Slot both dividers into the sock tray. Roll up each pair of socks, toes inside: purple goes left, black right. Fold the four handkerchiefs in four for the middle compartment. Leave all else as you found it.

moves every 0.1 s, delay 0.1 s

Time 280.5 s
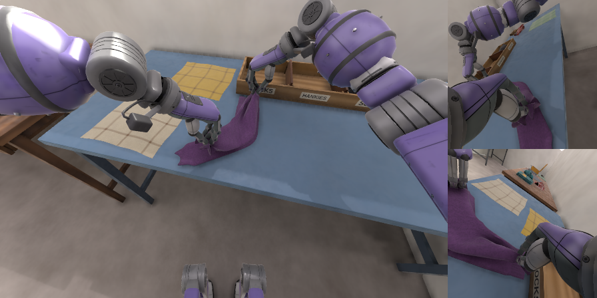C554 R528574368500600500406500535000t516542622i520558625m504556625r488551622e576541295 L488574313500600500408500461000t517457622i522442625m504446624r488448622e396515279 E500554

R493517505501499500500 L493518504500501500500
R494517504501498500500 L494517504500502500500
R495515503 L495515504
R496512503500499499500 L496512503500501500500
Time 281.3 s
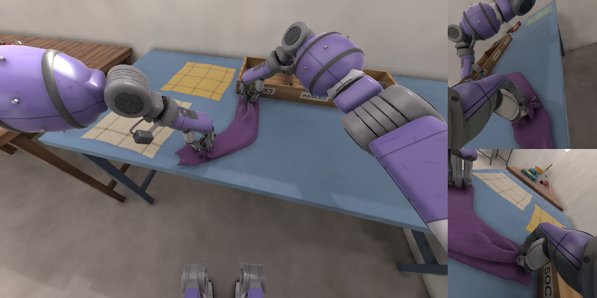C554 R524586371501600500405500531000t516542622i520558625m504556625r488551622e568544297 L484586316500600500407500464000t517457622i522442625m504446624r488448622e395521279 E500554

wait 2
R500501500
L500501500
R500502500
L500502500
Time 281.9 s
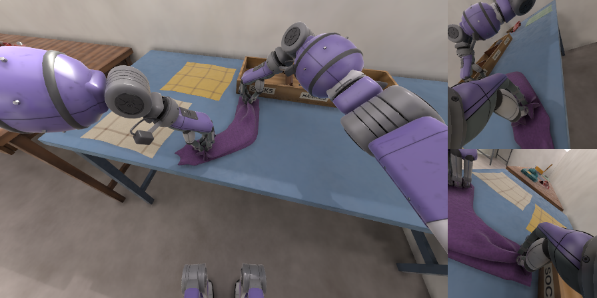C554 R524586371501600500405500531000t516542622i520558625m504556625r488551622e568544297 L484586316500600500407500464000t517457622i522442625m504446624r488448622e395522279 E500554

R500502500
L500501500
R500502500 L500501500
R500502500 L500502500m501503499
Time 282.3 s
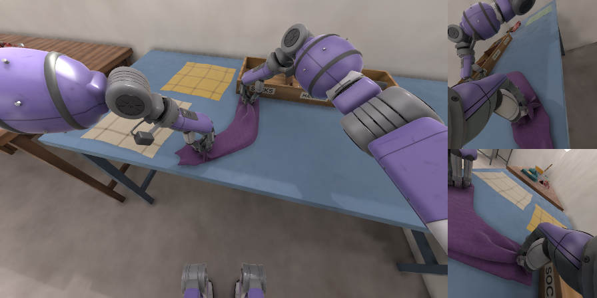C554 R524587371501600500405500531000t516542622i520558625m504556625r488551622e568544297 L484587316500600500407500464000t517457622i522442625m504446624r488448622e395522279 E500554

R500502500t501513495i500488496m501496498r500501500 L499501499t500488495i499512496m501502499r500499500
Rt499503499i501495498m501500500r500505500 L498501499t499498499i499506498m500498501r500496500
R500502500t499493502i501501500m500503501r500508500 L497501499t498508502i499499500m500494502r500492500
Rt498493502 L497501499t498508502m500496502r500494500
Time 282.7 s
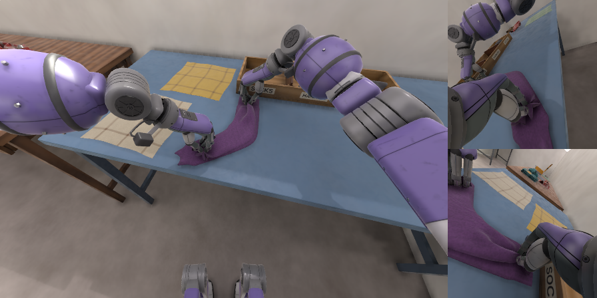C554 R524587371500600500405500531001t516541623i521557625m504557625r488556621e568545297 L483587316500600500407500464000t516459623i521442625m504444624r488444622e394522278 E500554

Rt498488502i500506500m499507500r500507500 L497501499t498513502i500494500m500492501r500493500
Rt499493501i500503500m500504500r500502500 L497501499t499505501i500498500m500498500r500499500
Rt499490500i500509500m500509500r500506500 L498501499t500506500i500493500m500494500r500494500
R500502500t500499500i500505501m500505501r500502500 L498501499t500501500i500497500m500499500r500499500
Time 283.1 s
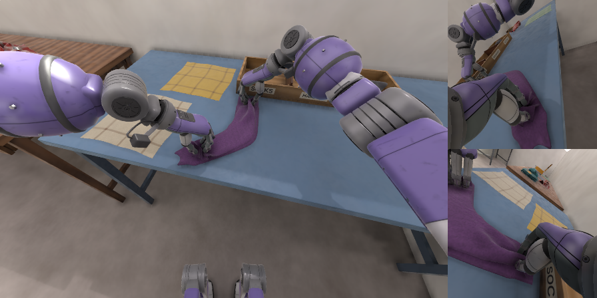C554 R524587371501600500405500531015t515531625i521561625m504561625r488561621e568545297 L482587315500600500407500464015t515468625i521438625m504439625r488439622e393522277 E500554

Rt500495500i500510500m500510501r500507500 L497501499t500506500i500491500m500493500r500493500
Rt501499500i500507500m500506501r500503500 L497501499t500501500i500496500m500497500r500499500
Rt501495500i500511500m500510500r500506500 L497501500t500506500i500491500m500491500r500494500
Rt500498500i500507500m500506500r500502500 L497501500t500502500i500496500m500495500r500498500
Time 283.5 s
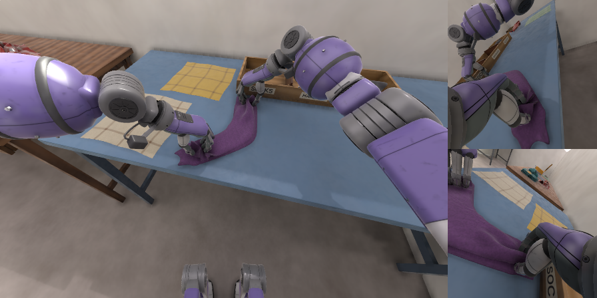C554 R524588371500600500405500531029t515526625i521570625m504570625r488568621e568545297 L481587315500600500407500464026t515472625i521431625m504432625r488433622e392522276 E500554

Rt500494500i500510500m500510500r500506500 L497501499t500507500i500491500m500491500r500493500
Rt500496500i500506500m500506500r500503500 L498501499t500503500i500496500m500495500r500498500
Rt500494500i500508500m500508500r500506500 L498502499t500507500i500491499m500491500r500493500
L497501499t501503500i500496500m500494500r500497500
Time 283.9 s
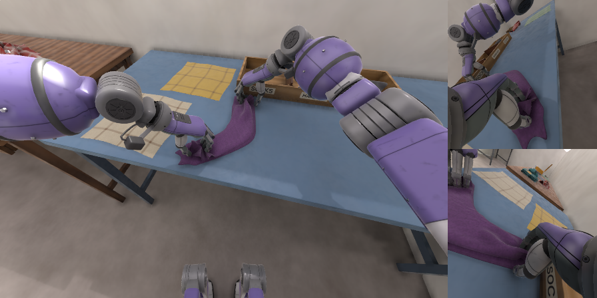C554 R524588371500600500405500531043t515521625i521579625m504579624r487573621e568545297 L480588314500600500407500464039t514478625i521423625m504425625r488428622e391523275 E500554

Rt500494500i500507500m500507500r500506500 L497501499t501508500i500491500m500490500r500492500
R500502500m500504501 L498501500t500504500i500496500m500494500r500497500
Rt500494500i500506501m500505501r500505500 L498501499t500508500i500492500m500491500r500493500
L497501499m500493500
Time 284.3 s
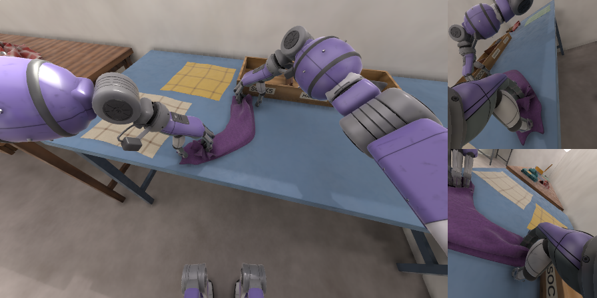C554 R524588371500600500405500531055t515515625i521585625m504584625r487580621e568545297 L478588314500600500407500464054t515485625i521415625m504416624r488421622e390523274 E500554

Ri500502501 Li500496500
Ri500499500m500501501 Li500499500
Rm500499501 Li500502500m500500501
Ri500498500m501498501 L500502500i500503500m500501501
Ri500497500m501498500 Li500504500m500502501
Ri500497500m500497500 Li500504500m500503501
Ri500497500 Li500504501m500503501
Ri500497500m500497500 Li500504501m500503501
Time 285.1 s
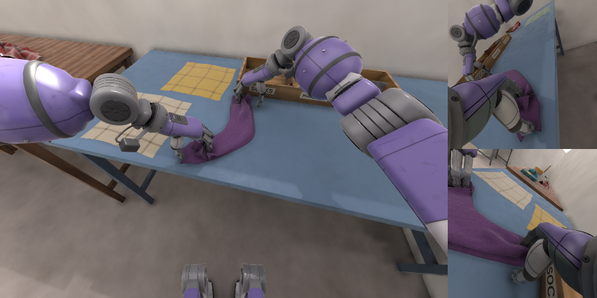C554 R524587371500600501405500531056t515512625i521584625m504584625r487582621e568545297 L478588314501600500407501464059t515489625i521415625m504415625r488417622e390523274 E500554

Ri500497500m500497500 Li500504500m500503500
Ri501497500 Lm500503500
Rm500498500 Li500503500
Rm500498500 Lm500502500
Ri500498500
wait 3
Ri499499500
Ri499500500
Li500501500
L500501501t500499500r500502500
L500498501r500501500
L500495501t500500499r500502500
